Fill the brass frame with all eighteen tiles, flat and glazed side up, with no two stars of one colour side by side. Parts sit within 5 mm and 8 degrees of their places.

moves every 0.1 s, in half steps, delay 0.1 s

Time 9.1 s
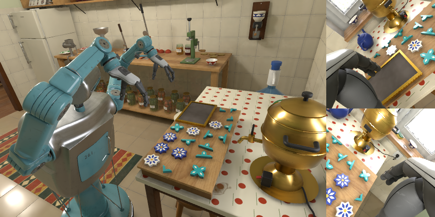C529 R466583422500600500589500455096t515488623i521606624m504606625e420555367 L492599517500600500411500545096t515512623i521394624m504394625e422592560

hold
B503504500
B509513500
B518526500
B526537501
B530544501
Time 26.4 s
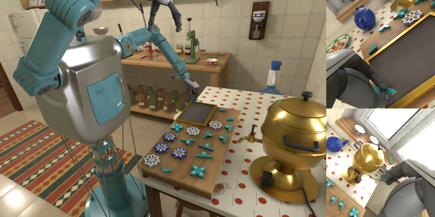C529 R500522441500600500590500455096t515488623i521606624m504606625e440499395 L537643536494599488411500545000t515463624i516442626m506456567e477546582

L500518498
L500520500
L500516502
L497510505
L497504505
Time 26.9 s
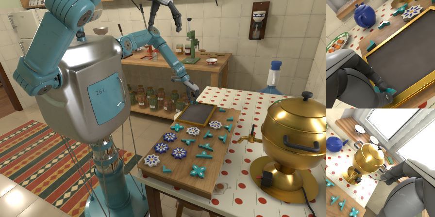C529 R500522441500600500590500455096t515488623i521606624m504606625e440499395 L537648536495599488410501544000t515463624i516442626m506456567e477549583

L499502506
L499502504
L499500504
hold
hold
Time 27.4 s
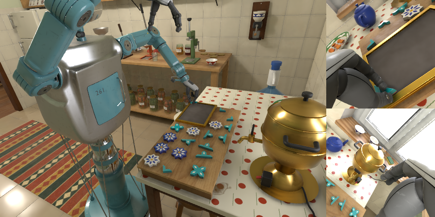C529 R500522441500600500590500455096t515488623i521606624m504606625e440499395 L537648537495599488410501544000t516463624i516442626m506456567e477549583

hold
Lt500497499i500503499
Lt500501500i500501500
Li500499500
Lt500502500i500498500
Lt500502500i500498500
L500500500498500500500t500503500i500497500
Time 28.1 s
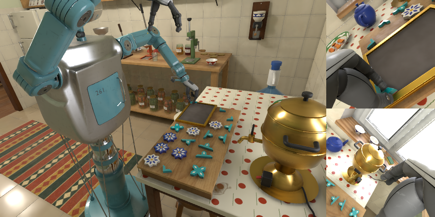C529 R500522441500600500590500455096t515488623i521606624m504606625e440499395 L537648537495599488410501544002t516466624i516440626m506456567e477549583

hold
L500500498m500500502
Li499499500
Lm500500502
L500490500m500500502
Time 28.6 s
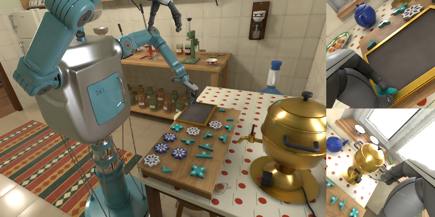C529 R500522441500600500590500455096t515488623i521606624m504606625e440499395 L537648537495599487410501544006t516468624i515438626m506457568e477549583

L500476500m500500502
L500456500m500500502
L500440500m500500502
L500430500m500500502
L498430500m500500502
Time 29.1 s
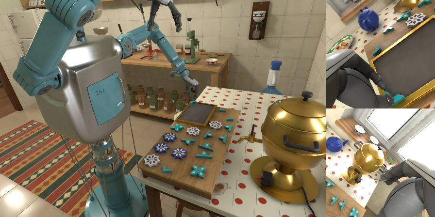C529 R500522442500600500590500455096t515488623i521606624m504606625e440499395 L537636537495599487410501544006t516468624i515438626m506457571e477536581

L498446498m500500502
L498472498m500500502
hold
hold
hold
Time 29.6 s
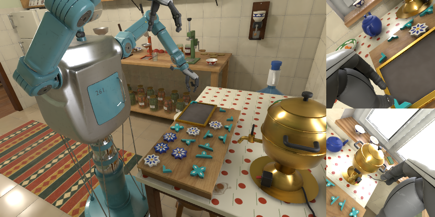C529 R500522442500600500590500455096t515488623i521606624m504606625e440499395 L537628537495599487410501544006t516468624i515438626m507457574e478527578

hold
L500502498
L501506496
L500510490498502500500
L501516484496502499500
L501520474494504499500e497542514
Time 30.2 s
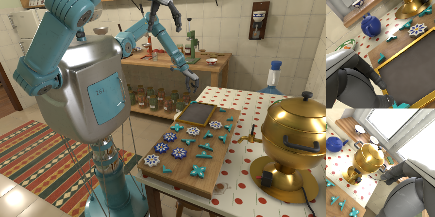C529 R500522441500600500590500455096t515488623i521606624m504606625e440499395 L537630535495599486411502545006t516468624i515438626m507457574e478531579

L501524464492506500500e497554514
L501528453492508500500e500566512
L504530440490510498500e504574511
L505530424488512498500e508582502
L507524407488514498500
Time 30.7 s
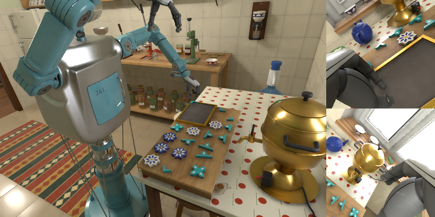C529 R500522441500600500590500455096t515488623i521606624m504606625e440499395 L538637520494597478415507552006t516468624i515438626m507457574e478548582

L504522391488518498500
L505516376489522496500e526596471
L504510362489526494500e536594454
L500502349489528492500e543590439
L489498343491530494500e545586428
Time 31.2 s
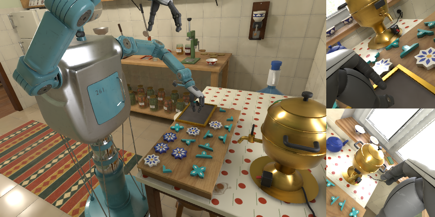C529 R500522442500600500590500455096t515488623i521606624m504606625e440499394 L538641486493595470428515567006t516468624i515438626m507457574e486573573

L481494341495530495500e548576414
L471494341498532498500
L462494345502532498500
L451494351504530499500
L443492358507530497500
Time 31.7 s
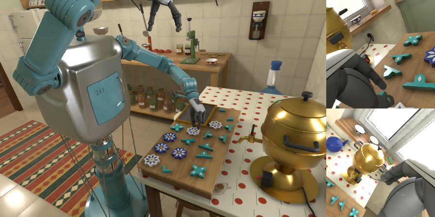C529 R500522441500600500590500455096t515488623i521606624m504606625e440499395 L529640445486595473450517585006t516468624i515438626m507457574e498590546

L438488365509532496500
L434480374511530494500
L433476386512528492500
L433472399512528490500
L435470409513526488500
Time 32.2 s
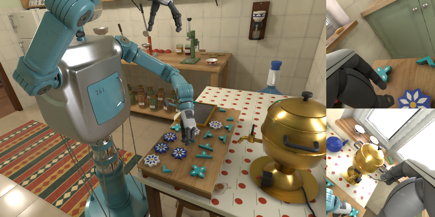C529 R500522441500600500590500455096t515488623i521606624m504606625e440499395 L512635414486598487475510596006t516468624i515438626m507457574e503593516

L438470422511524486500
L446474434509522486500
L452476445509518487500
L458478457508514489500
L466480469506512491500
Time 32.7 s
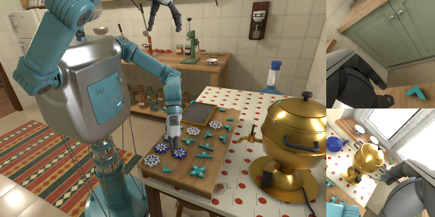C529 R500522441500600500590500455096t515488623i521606624m504606625e440499395 L498628398497600498494502600006t516468624i515438626m507457574e503588495

L476486477504508493500
L485490485503504496500
hold
L498500500500502500500
hold
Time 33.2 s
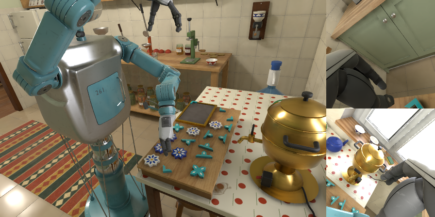C529 R500522441500600500590500455096t515488623i521606624m504606625e440499394 L494626395500600500499500600006t516468624i515438626m507457574e502586490

hold
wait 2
R500502500502500500500
R500506502504498503500
R497512505507496506500
R496518509511494508500
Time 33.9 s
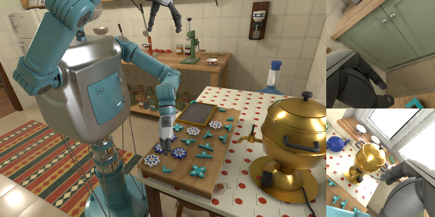C529 R500523442498600502590503457096t515488623i521606624m504606625e441500394 L494626395500600500499500600006t516468624i515438626m507457574e502586491

R496524511514492511500
R493528515517488516500
R491532516523486517500
R488534520527486520500
R483536521530486522500
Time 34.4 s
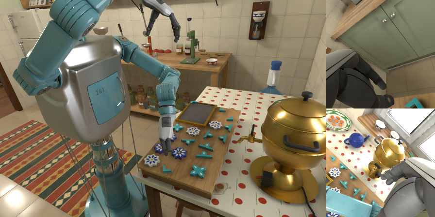C529 R497531447483597519592522468096t515488623i521606624m504606625e445506388 L495626395500600500499500600006t516468624i515438626m507457574e502586491

R478536526536484526500e517540469
R474534525540484526500
R471528525543484527500
R466522526547484530500
R463514523550486533500
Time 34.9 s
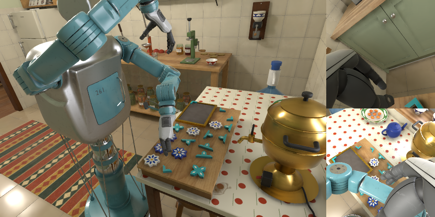C529 R489538455457577547586550495096t515488623i521606624m504606625e450520379 L495626395500600500499500600006t516468624i515438626m507457574e502586491

R461506519552486535500e510574461
R461498512556488536500e502578458
R462490505560490537500e499586457
R464480495563492539500e496596460
R469472483565492542500e491602465
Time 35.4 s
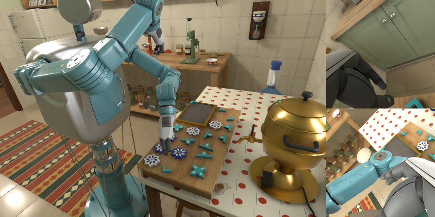C529 R478534458434527570565567535096t515488623i521606624m504606625e450542368 L495626395500600500499500600006t516468624i515438626m507457574e502586491

R475468471567496542500e482604468
R482464458567498544500e472604468
R489464443568500547500e463606472
R500468429568502548500e456608477 L500500500
R509474414567506550500e445606481
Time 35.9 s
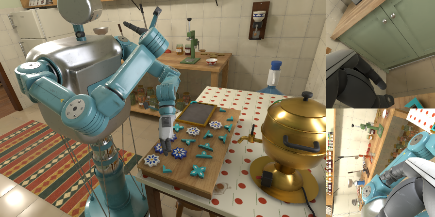C529 R474523446437457564540553575096t515488623i521606624m504606625e442569360 L495626395500600500499500600006t516468624i515438626m507457574e502586491

R514484403565508552500e434604484
R518494391565508554500e425598489
R524510384564508556500e418592491
R529526379562510557500e411586496
R527542377559510559500e404578501
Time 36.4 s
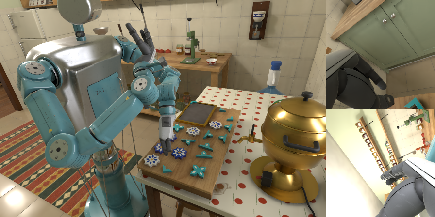C529 R481521415477407527529519594096t515488623i521606624m504606625e422594357 L495626395500600500499500600006t516468624i515438626m507457574e502586491

R523558378557510559500e397566504
R520574382555508560500e393556505
R516588389551508561500e390544508
R513600396550506563500e390534510
R508612402550506565500e389522512
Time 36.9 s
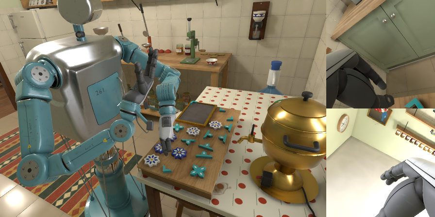C529 R487541383531407479535491593096t515488623i521606624m504606625e394607358 L495626395500600500499500600006t516468624i515438626m507457574e502586491

R510624402552504574500e391512513
R512634400555504583500e402502513
R510634408555502583500e418498512
R504624419553500578500
R496612430551500572500
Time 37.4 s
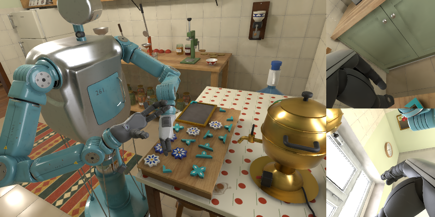C529 R491576357577467446549477584096t515488623i521606624m504606625e370607361 L495626395500600500499500600006t516468624i515438626m507457574e502586491

R484602440550502565500
R473592450549502561500
R461584459548504557500
R451578470546504554500e478498510
R443570478545504550500e481502512
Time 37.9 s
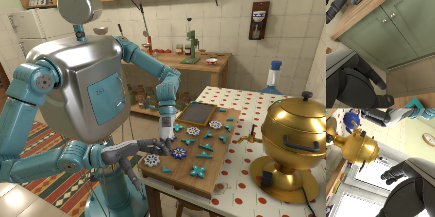C529 R483603345576535445564473572096t515488623i521606624m504606625e363606363 L495626395500600500499500600006t516468624i515438626m507457574e502586490

R438562485543506548500e482500511
R432556492541506547500e482496507
R429548498538506544500e483494505
R426538503536504542500e483494505
R427532508533504539500e485494503
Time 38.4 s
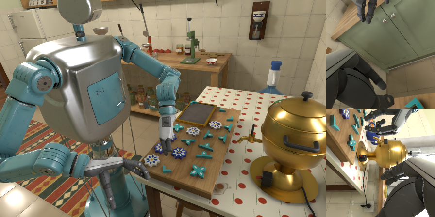C529 R464618344550578464577477559096t515488623i521606624m504606625e357605365 L495626395500600500499500600006t516468624i515438626m507457574e502586491

R429524510531504537500e485494503
R431518510528506534500e485494501
R433514511524504531500e487494502
R436510512522504531500e487494502
R443506511521504529500e490494500
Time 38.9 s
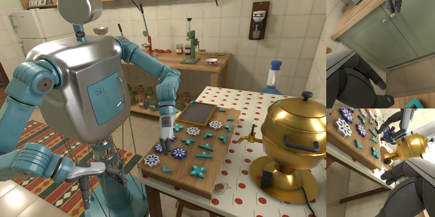C529 R445624348523596484585488551096t515488623i521606624m504606625e353603366 L495626395500600500499500600006t516468624i515438626m507457574e502586490

R447502512518502524500e492494500
R453500509514502521500e492496500
R460500508512502519500e492496500
R466500507511502517500e494496501
R472498507508502512500e494496501
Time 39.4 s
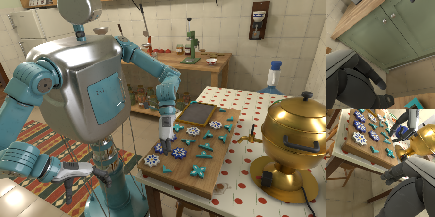C529 R432624351505600497588497548096t515488623i521606624m504606625e351602366 L495626395500600500499500600006t516468624i515438626m507457574e502586490

R479498504504500509500e496498501
R487500503503500507500
R494500501
hold
hold
hold
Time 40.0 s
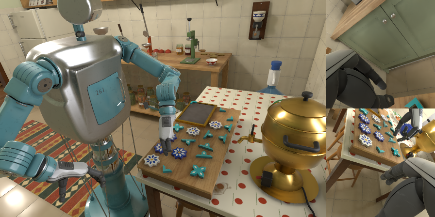C529 R429624352500600500588500548096t515488623i521606624m504606625e351602367 L495626395500600500499500600006t516468624i515438626m507457574e502586490

L500518500t500503500i500498500
L500540500
L498568500
L498580500500498500500
L500570500
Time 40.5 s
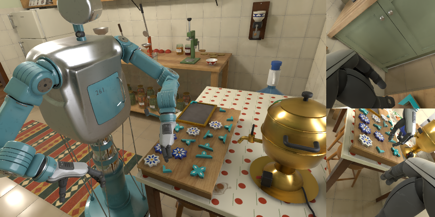C529 R429624352500600500588500548096t515488623i521606624m504606625e351602367 L494638395500600500498500600009t515471625i515436626m507457574e499592491

L500548500
L500524498
hold
L500500500
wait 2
L500512500
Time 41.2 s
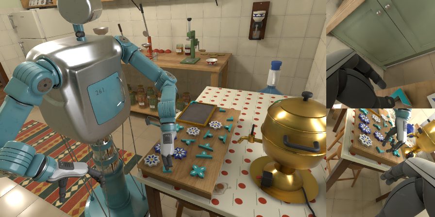C529 R429624352500600500588500548096t515488623i521606624m504606625e351602367 L494645395500600500498500600009t515471625i515436626m507457574e497594491

L500522500
L500526500
L500522500
L500518500
L500512500t500496500i500504500
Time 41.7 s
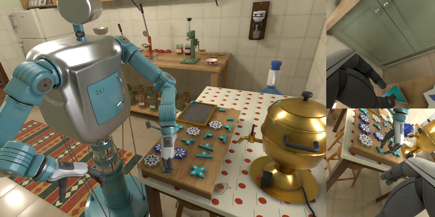C529 R429624352500600500588500548096t515488623i521606624m504606625e351602367 L494650395500600500498500600009t515471625i515436626m507457574e495596491

Lt500494500i501506500
Li501506500
Lt500495500i501506500
Lt500495500i501506500
Lt500498499i500503499
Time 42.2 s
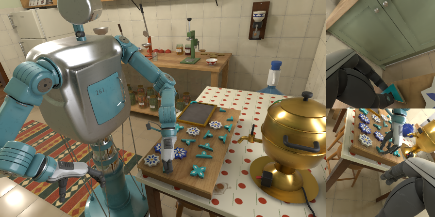C529 R429624352500600500588500548096t515488623i521606624m504606625e351602367 L494651395500600500498500600001t515465625i516442626m507457574e495596491

L500500500t500495498i500506497m500500498
Lm500500497
L500498500t500493498i501507498m500500497
L500490500m500500497
L500480502
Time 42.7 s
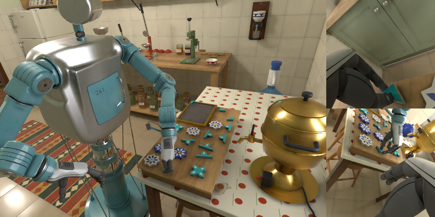C529 R429624352500600500588500548096t515488623i521606624m504606625e351602367 L494651395500600500498500600000t515465624i516444626m507457571e495596491

L503474513500502498500m500500497
L507472528500506498500
L510470549500510498500
L516468571500512498500t501493498m500499498
L520470592499514496500
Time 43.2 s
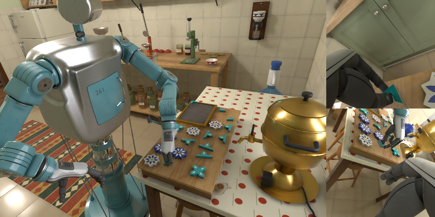C529 R429624352500600500588500548096t515488623i521606624m504606625e351602367 L496644402502600500503500600000t515465624i516444626m507457568e501594501

L523476607499516496500e530478604
L524482613501518496500
L526486613501518496500
L524490613501516496500
L524496615500516498500
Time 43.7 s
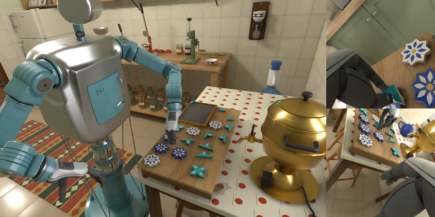C529 R429624352500600500588500548096t515488623i521606624m504606625e351602367 L503638430506600498518501598000t515465624i516444626m507455566e505588529

L526498615500518498500
L526500613501518496500
L526502613499516496500
L526506613499516496500
L526510613499518496500
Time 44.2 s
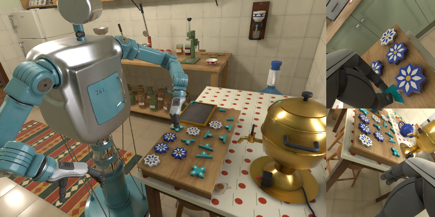C529 R429624352500600500588500548096t515488623i521606624m504606625e351602367 L510638460509599496532501595000t515465624i516444626m507455566e500578555

L524512611499518496500
L522514600499516496500
L519516586500512498500
L514516562500510498500
L509514538
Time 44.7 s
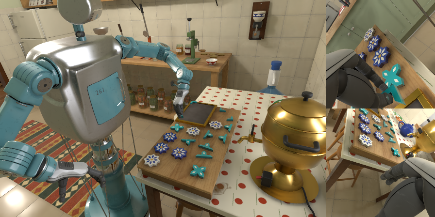C529 R429624352500600500588500548096t515488623i521606624m504606625e351602367 L515641486512599494544501590000t515465624i516444626m507455566e491570569

L504508519
L503504507502502500500
hold
hold
hold
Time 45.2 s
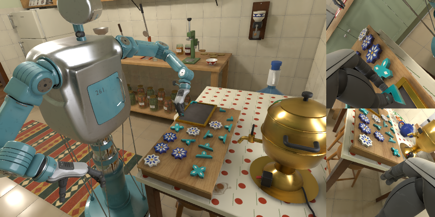C529 R429624352500600500588500548096t515488623i521606624m504606625e351602367 L517643490512599494547500588000t515465624i516444626m507455566e491570570

hold
hold
L498500498
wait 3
L500502502496494501500
L502506502496490501500
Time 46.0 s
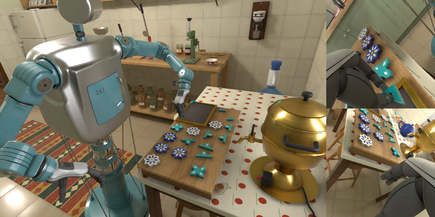C529 R429624352500600500588500548096t515488623i521606624m504606625e351602367 L516643489512599494546500589000t515465624i516444626m507455566e491570570

L500514502
L500520500498498500500
L500520500
L498516500
L496510497
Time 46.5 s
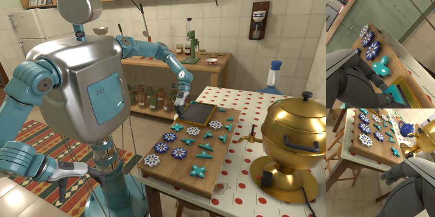C529 R429624352500600500588500548096t515488623i521606624m504606625e351602367 L516647490512599492543502590000t515465624i516444626m507455566e490572570

L495506497
L495502497
hold
hold
L498500500t502495499i501505499
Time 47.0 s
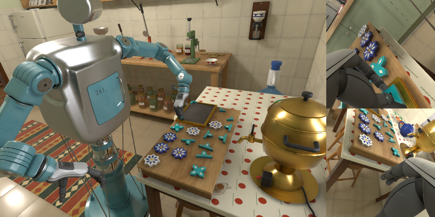C529 R429624352500600500588500548096t515488623i521606624m504606625e351602367 L515648489512599492543502590000t515465624i516444626m507455566e490572570

Lt500498500i500502500
Lt500501500i500499500
Lt500501500
Lt500502499i500498499
Lt500502500i499497500
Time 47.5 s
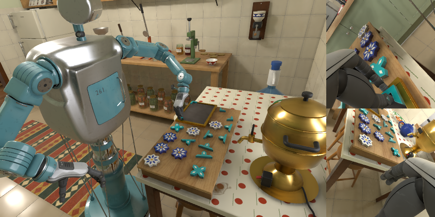C529 R429624352500600500588500548096t515488623i521606624m504606625e351602367 L515648489512599492543502590003t515467625i516443626m507456566e490572570

Lt500503500i499496500
hold
Li500497500m500500501
hold
L500496500
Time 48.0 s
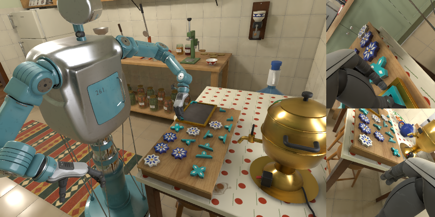C529 R429624352500600500588500548096t515488623i521606624m504606625e351602367 L515648489512599492543502590008t514470625i516438626m507456567e490572570

L500482500
L504470501500498500500t501502500i500497500m500500501
L515470505502488502500t501501500m500500502
L532478513502474502500m500499503
L551482519502458502500i499500500m500500502
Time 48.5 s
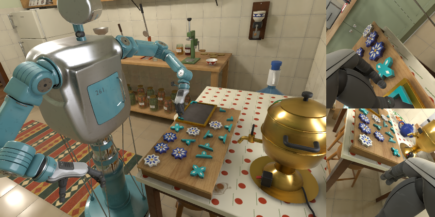C529 R429624352500600500588500548096t515488623i521606624m504606625e351602367 L518642490512599493534502594010t515471625i516435626m507455569e489569571

L566484526501448504500m500500502
L576488528501442504500m499500502e498480508
L580492529501438504500
L583494531501438504500m500500502
L581496533499438504500
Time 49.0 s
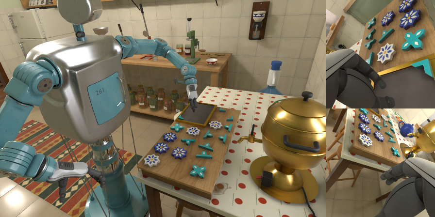C529 R429624352500600500588500548096t515488623i521606624m504606625e351602367 L538639497509600500483501599010t515471625i515436626m506455572e489565573

L581498531499436504500
L583500531499436506500m500501501
L583504531497436505500
L581506531497436504500m500501501
L581510531498436502500
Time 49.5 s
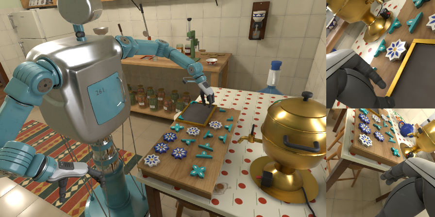C529 R429624352500600500588500548096t515488623i521606624m504606625e351602367 L559640506503600502432501573010t515471625i515436626m507456573e492568569

L581512531498438502500
L572516527497444504500
L559518522498452502500
L542518517498464500500
L526516511500476500500
